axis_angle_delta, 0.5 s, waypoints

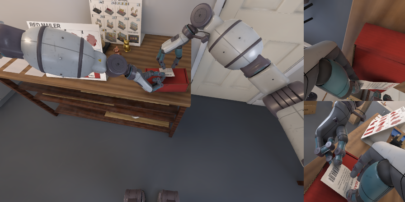R 738 -75 901, -5 0 -100, -2 100 0, 30, tips 21 33 153, 30 83 155, 6 84 154. L 664 -40 889, 57 -81 -12, 56 28 78, 0, tips 21 -48 153, 25 -65 154, 9 -55 85. Base. Camera 215 2 1346, 54 2 -84, 3 -100 0

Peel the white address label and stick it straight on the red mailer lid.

right position: -0.1 1.3 -2.5; thumb: 0.0 0.0 0.0; index: 0.0 0.0 0.0; middle: -0.1 0.0 0.0
left position: -0.2 0.0 0.0; gripper: 0.0; thumb: 0.1 -0.3 -0.1; index: 0.0 0.2 -0.1; middle: 0.0 0.0 0.0
base: 0.0 0.0 0.0
